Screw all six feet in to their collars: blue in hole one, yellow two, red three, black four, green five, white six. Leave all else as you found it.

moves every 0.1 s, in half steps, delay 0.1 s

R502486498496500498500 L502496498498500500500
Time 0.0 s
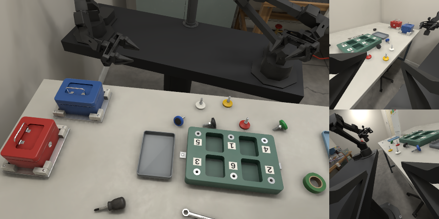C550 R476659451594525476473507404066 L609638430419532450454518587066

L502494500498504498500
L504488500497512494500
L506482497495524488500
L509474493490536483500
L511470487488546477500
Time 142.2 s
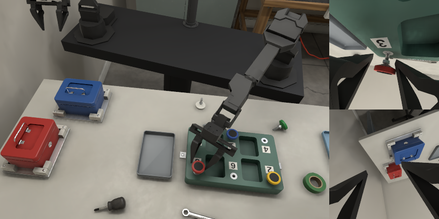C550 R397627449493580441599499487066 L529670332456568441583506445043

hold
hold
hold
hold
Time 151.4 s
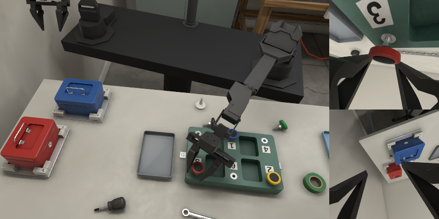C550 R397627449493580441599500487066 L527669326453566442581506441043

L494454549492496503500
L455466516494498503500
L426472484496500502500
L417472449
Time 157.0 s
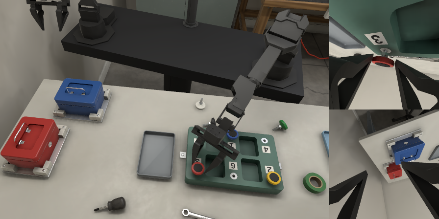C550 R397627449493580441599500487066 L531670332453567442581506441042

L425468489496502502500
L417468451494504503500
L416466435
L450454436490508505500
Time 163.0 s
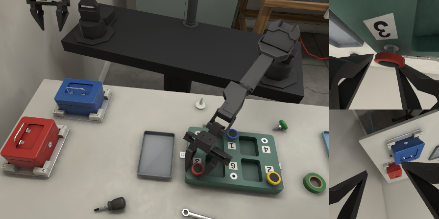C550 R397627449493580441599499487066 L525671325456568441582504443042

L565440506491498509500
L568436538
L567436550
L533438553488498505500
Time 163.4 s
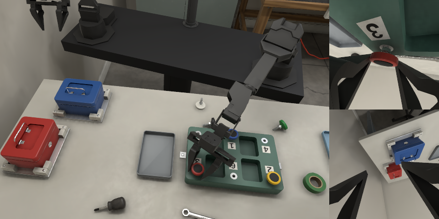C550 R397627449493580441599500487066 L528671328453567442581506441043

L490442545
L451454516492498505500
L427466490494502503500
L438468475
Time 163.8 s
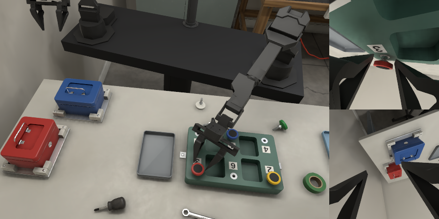C550 R397627449493580441599499487066 L531672335455567441582505443043

L440470485
L448468505494508505500
hold
hold
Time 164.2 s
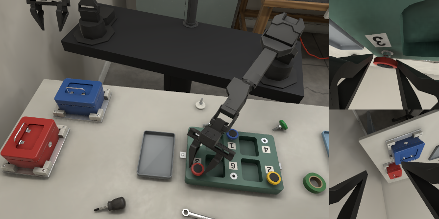C550 R397627449493580441599500487066 L528672330457568440583504445043

L457468518
hold
L457468514
L449468496
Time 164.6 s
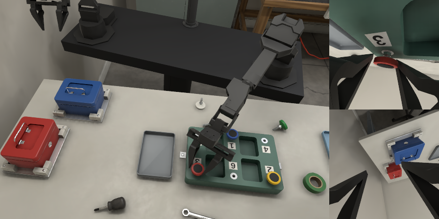C550 R397627449493580441599500487066 L528672329457568441583504444043

L446464477
L467448465493506509500
L497432466491504511500
L523432486489502511500
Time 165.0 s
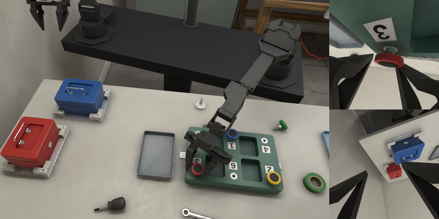C550 R397627449493580441599500487066 L525672326456568441582504443042

L541442508
L545442530
L540436545
L520438542
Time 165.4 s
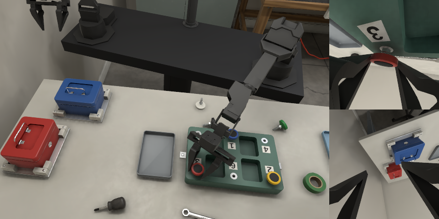C550 R397627449493580441599499487066 L528672327454567442581505442042

L495442533490498505500
L468454507494500505500
L450464482496502502500
L445466463
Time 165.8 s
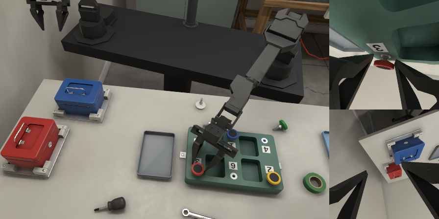C550 R397627449493580441599500487066 L531672333455567441582505443042

L443466451
L464464455492504505500
L493462464
L521452486493502507500
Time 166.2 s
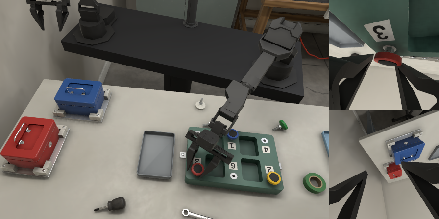C550 R397627449493580441599500487066 L526671327455567441582505443042

L539444507491500507500
L537440513
L529428508489498507500
hold
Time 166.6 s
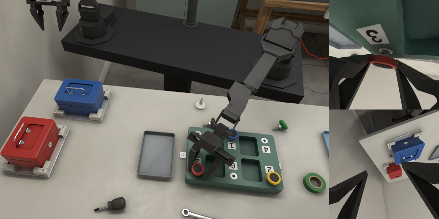C550 R397627449493580441599500487066 L528672327454567442581505442042

hold
L506432497490498505504
L496436504490498505494
L493436507
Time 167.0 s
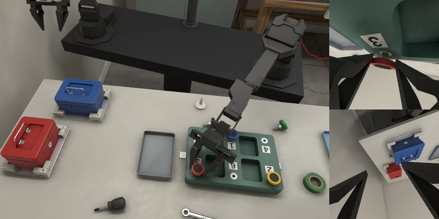C550 R397627449493580441599500487066 L529672329454567442581505442046

hold
hold
L494440503492504505496
L494452499494518505500
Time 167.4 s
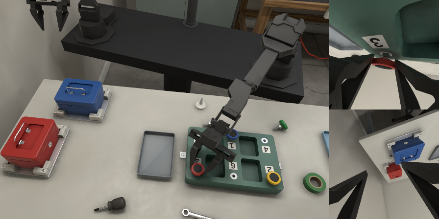C550 R397627449493580441599500487066 L529672329455567441582505443039

L494466497496532502500
L492468497496544502500
L492468495496548504500
L490466495495550507500
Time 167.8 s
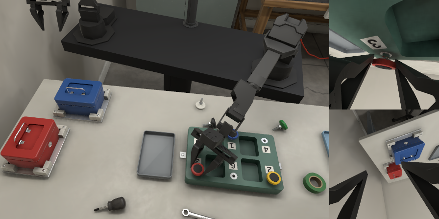C550 R397627449493580441599500487066 L529672330449568448574504432040

L490466495495548508526
L492466495497536508500
L493470495
hold
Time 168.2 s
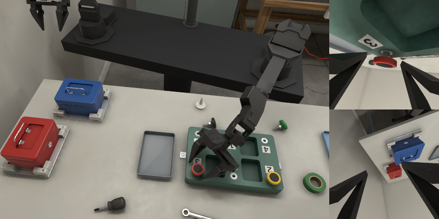C550 R397627449493580441599500487066 L528671330436567462553503415066

hold
hold
L497440494492500505500
L500406496493498507500
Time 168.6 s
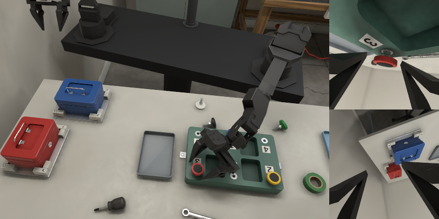C550 R397627449493580441599500487066 L528671331434567465551505414066

L498378504501490510500
L499354512512478517500
L507352530528462522500
L514370549544450524500
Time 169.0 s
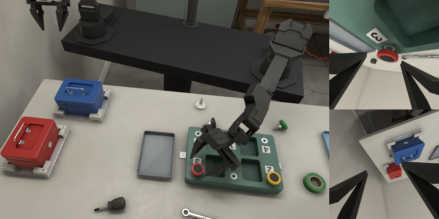C550 R397627449493580441599500487066 L529666332435569467557514419066

L524394564556442523500
L531414574562438523482
L533424577562434521500
L535430579562432519500
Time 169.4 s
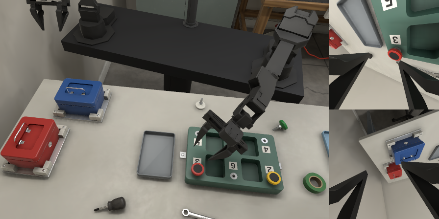C550 R397627449493580441599500487066 L532658341439573470576543451048

L535436581562430515500
L537442581559430513500
L537448583559428509500
L537456583557426507500
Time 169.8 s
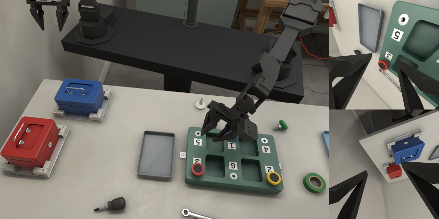C550 R397627449493580441599500487066 L538657352446581477582557504048

L536462585555424505500
L535468583553424503500
L535476583552422501500
L535482581550420498500
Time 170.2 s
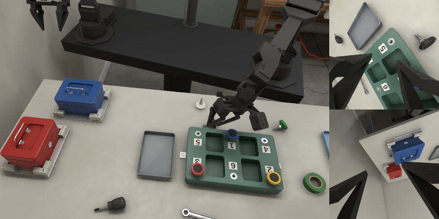C550 R397627449493580441599500487066 L544658364454587484569546555048

L535490579548418494500
L533498575545416490500
L530520568545416484500
L525540558542420480500
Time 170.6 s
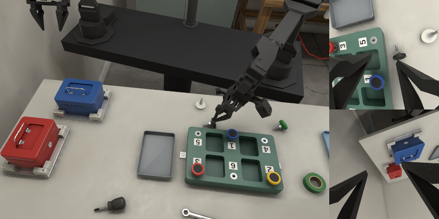C550 R397627449493580441599500487066 L549662376465593492536521591048

L518548543534432481500
L511550531527446484500
L504548518517466488500
L501536510
